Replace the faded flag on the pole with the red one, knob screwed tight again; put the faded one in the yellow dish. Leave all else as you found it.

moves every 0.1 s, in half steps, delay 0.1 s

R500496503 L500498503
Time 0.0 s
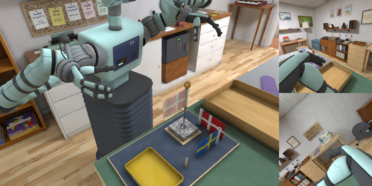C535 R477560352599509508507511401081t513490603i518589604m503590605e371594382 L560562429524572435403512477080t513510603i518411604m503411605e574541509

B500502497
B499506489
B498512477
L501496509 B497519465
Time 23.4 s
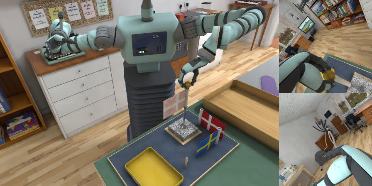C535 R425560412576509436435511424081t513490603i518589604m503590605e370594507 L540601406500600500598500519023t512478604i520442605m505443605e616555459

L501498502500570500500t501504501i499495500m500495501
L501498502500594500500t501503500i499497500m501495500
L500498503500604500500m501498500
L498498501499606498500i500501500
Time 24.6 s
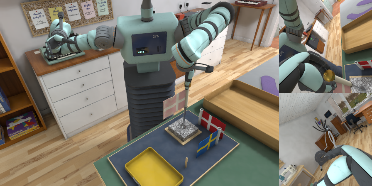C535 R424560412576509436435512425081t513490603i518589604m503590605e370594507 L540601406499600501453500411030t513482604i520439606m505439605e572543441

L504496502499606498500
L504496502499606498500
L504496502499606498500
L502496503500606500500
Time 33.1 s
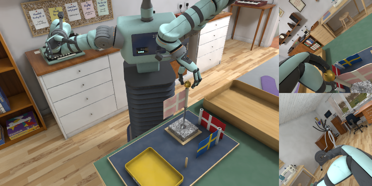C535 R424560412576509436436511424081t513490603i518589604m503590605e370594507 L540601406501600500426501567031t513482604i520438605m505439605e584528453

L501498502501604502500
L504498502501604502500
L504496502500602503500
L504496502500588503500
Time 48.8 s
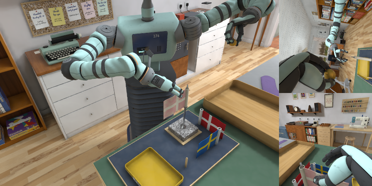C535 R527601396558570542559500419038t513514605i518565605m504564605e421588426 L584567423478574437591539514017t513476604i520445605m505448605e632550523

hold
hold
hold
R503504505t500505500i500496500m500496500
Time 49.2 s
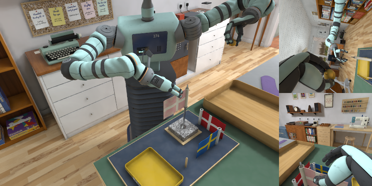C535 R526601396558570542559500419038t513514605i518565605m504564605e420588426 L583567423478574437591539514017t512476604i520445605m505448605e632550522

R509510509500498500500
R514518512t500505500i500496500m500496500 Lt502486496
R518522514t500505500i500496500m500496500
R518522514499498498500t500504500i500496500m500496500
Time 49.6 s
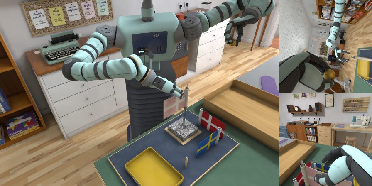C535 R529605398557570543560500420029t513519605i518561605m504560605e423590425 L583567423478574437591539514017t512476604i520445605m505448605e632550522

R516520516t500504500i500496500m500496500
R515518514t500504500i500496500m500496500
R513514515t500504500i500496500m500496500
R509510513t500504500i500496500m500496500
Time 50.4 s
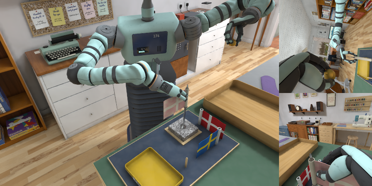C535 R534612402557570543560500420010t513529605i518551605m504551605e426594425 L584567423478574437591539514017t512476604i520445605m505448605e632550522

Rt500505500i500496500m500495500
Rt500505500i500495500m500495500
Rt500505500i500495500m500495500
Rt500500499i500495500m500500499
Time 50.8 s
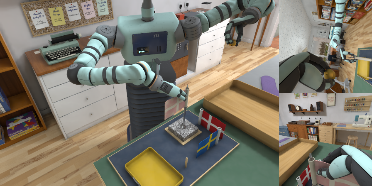C535 R534612402557570543560500420001t513533605i518546605m504546606e426594425 L583567423478574437591539514017t512476604i520445605m505448605e632550522

Rt500505498i500499499m500499499
Rt500511496i500496498m500498498
Rt501516494i499494496m500495498
R497494502i499492496
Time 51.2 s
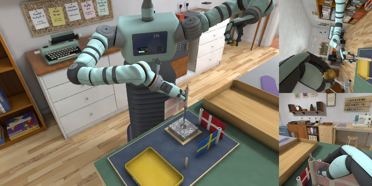C535 R534612402557570543560500420000t513534605i518545605m503546605e426594425 L584567423478574437591539514017t512476604i520445605m505448605e632550522

R497484502i499492497
R498472501
R498456501
R497442502
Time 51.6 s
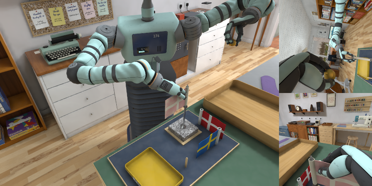C535 R535608402557570543560500420000t513535604i517545605m503546605e426591425 L583567423478574437591539514017t512476604i520445605m505448605e632550522

R497432502
R497426502
R498420501
R499418498502502499500
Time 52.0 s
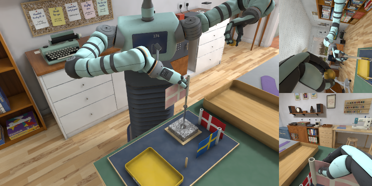C535 R534593402557570543560500420000t513535604i517545605m503546605e427581423 L583567423478574437591539514017t512476604i520445605m505448605e632550522

R502428486507510500500
R505446469513518498500
R507480451516524498500
R506514437519530499500
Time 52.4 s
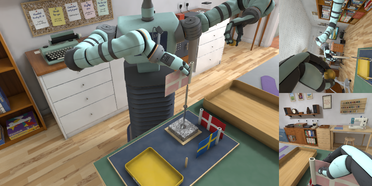C535 R536580397562566542553505415000t513535604i517545605m503545605e431575422 L584567423478574437591539514017t512476604i520445605m505448605e632550522

R502534434520532498500
R496542436520532498500
R489546439520532498500
R487548443520532498500
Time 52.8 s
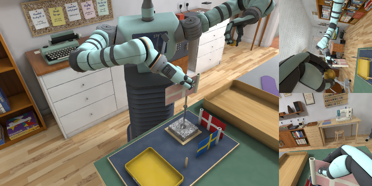C535 R536588382572559537532519407000t513535604i517545605m503545605e434578422 L584567423478574437591539514017t512476604i520445605m505448605e632550522

R483550446519532499500
R480552448520534498500e510532500
R475552451520534498500
R472554454519532499500
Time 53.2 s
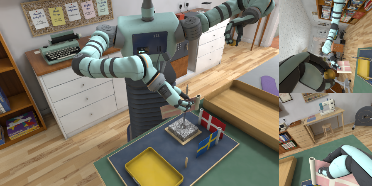C535 R533599369581552527509534407000t513535604i517545605m503545605e435584422 L583567423478574437591539514017t512476604i520445605m505448605e632550522

R469554456519530499500
R468554459520532498500
R465554461520532498500
R462554463520532498500
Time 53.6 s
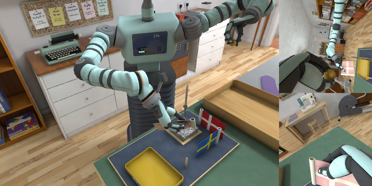C535 R527612359586548515488549413000t513535604i517545605m503545605e436589422 L583567423478574437591539514017t512476604i520445605m505448605e632550522

R458554466519532499500
R456554470520532500500
R456554473522532499500
R455556475520532498500
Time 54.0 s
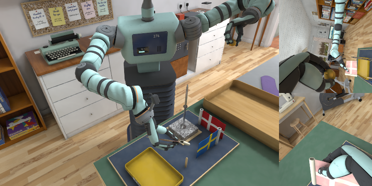C535 R518624350589546502470562427000t513535604i517545605m503545605e436593423 L583567423478574437591539514017t512476604i520445605m505448605e632550522

R454558481520530498500
R456556482520530498500
R461554486519530499500
R467550492517526500500
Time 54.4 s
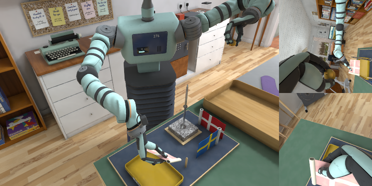C535 R509638345589544488456573447000t513535604i517545605m503545605e436598424 L583567423478574437591539514017t512476604i520445605m505448605e632550522

R480538497512518499500
R491524501507512500500 Lt503486496
R495508503
R497500502
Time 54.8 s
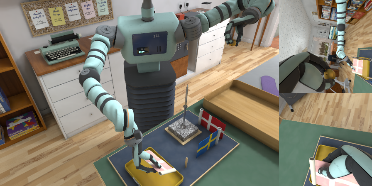C535 R505646344587545481451577459000t513535604i517545605m503545605e437600424 L583567423478574437591539514017t513476604i520445605m505448605e632550522

hold
hold
R498504504500502503500t502512495i500491496
R500514503499504508500
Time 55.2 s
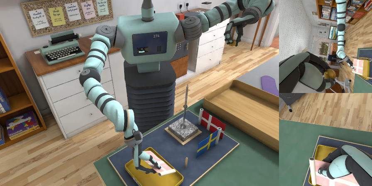C535 R505646344587546480450576459000t513535604i517545605m503545605e438600424 L583567423478574437591539514017t514476604i520445605m505448605e632550522

R500524503498504511500 Lt500486496
R501528504500504510500
R498524504500502507500
R497516502
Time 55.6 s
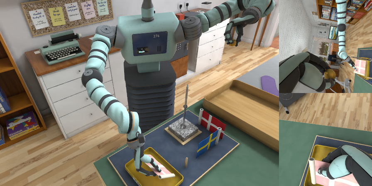C535 R505652344583552478444573460000t513535604i519544605m503545605e441601424 L584567423478574437591539514017t514476604i520445605m505448605e632550522

hold
R498500504
hold
hold
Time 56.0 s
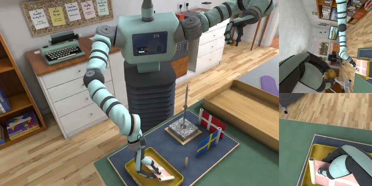C535 R505654344582553478443572460000t513535604i519544605m503545605e441602425 L583567423478574437591539514017t513476604i520445605m505448605e632550522

R497496500t501510497i499494498
R496498501t500503499i499498499m500499499
R496498501t500499500i500501500m500501500
R492498499t500499500i500501500m500502500
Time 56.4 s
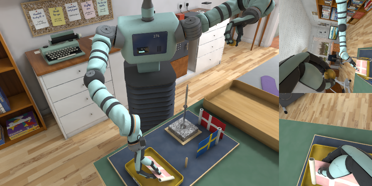C535 R505655344582553478443572460000t513534605i518545605m503546605e442602425 L584567423478574437591539514017t513476604i520445605m505448605e632550522

R490496497t500498500i501502500m500502500
R489496495t500498500i500502500m500503500
R488494494t500494500i500506500m500506500
R485492493t500489500i500511500m500511500
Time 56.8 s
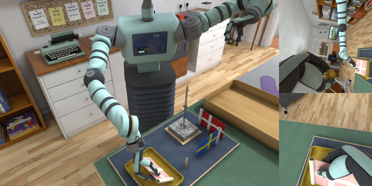C535 R503655342582552478443572460004t513532605i519547605m503548605e442601424 L583567423478574437591539514017t513476604i520445605m505448605e632550522

R482486488t500484500i500516500m500513500
R479480488t500486500i499514500m500512500
R479468488 Lt499486496
R480456490500502497500i499503500
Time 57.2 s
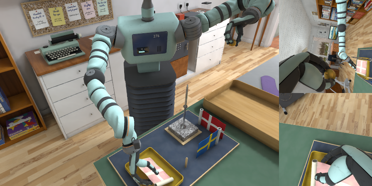C535 R500652339582553478443572460033t513517605i518563605m503562605e442599424 L583567423478574437591539514017t513476604i520445605m505448605e632550522

R483458500509506491500
R483466510517510486500
R482470523523514481500
R480470534525514480500
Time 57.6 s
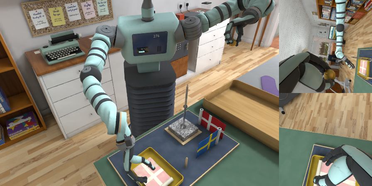C535 R496644339585548477447579470038t513514605i518564605m503564605e437596423 L584567423478574437591539514017t512476604i520445605m505448605e632550522

R480474541527514479500e455508510
R482476544528516477500
R485478548529516479500
R488478548529516479500
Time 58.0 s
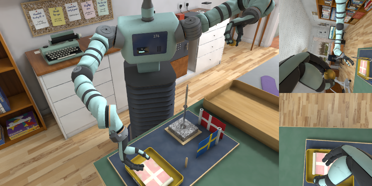C535 R493638348589539475459591493038t513514605i518564605m503564605e426597426 L583567423478574437591539514017t512476604i520445605m505448605e632550522

R490480551529516479500
R491482553530514481500 Lt502486496
R492482555530514481500
R493482556530516481500
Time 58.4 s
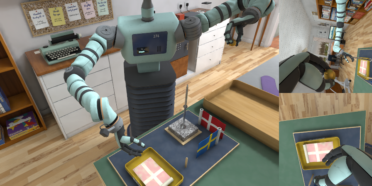C535 R491634358591531472473595518038t513514605i518564605m503564605e417599430 L583567423478574437591539514017t512476604i520445605m505448605e632550522

R496482557532516482500
R499482554530514484500
R500488534519508489500
hold
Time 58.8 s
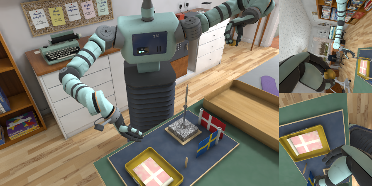C535 R491631369591526467488591540038t513514605i518564605m503564605e411602434 L583567423478574437591539514017t513476604i520445605m505448605e632550522

hold
R500498503
hold
R497496507502500499500
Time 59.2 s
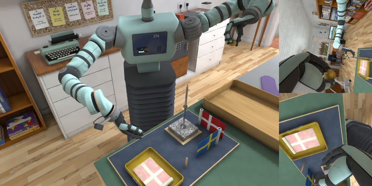C535 R491631370591526468489590541038t513514605i518564605m503564605e411602434 L583567423478574437591539514017t513476604i520445605m505448605e632550522

R501490526513506494500
R506484550526512489500
R509480560532516487500
R511480563532516487500e483526522
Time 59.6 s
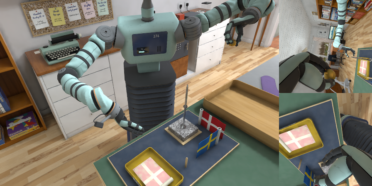C535 R492629377590525465497585553038t513514605i518564605m503564605e407604437 L583567423478574437591539514017t513476604i520445605m505448605e632550522

R514482564532516487500
R520482562532516487500
R525482563533514488500
R528482564535514490500
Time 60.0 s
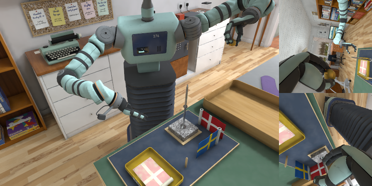C535 R496625390588526460513569571038t513514605i518564605m503564605e404610441 L583567423478574437591539514017t513476604i520445605m505448605e632550522

R534482562533516491500
R541482564533516491500
R547484562534518493500
R552486559533518494500
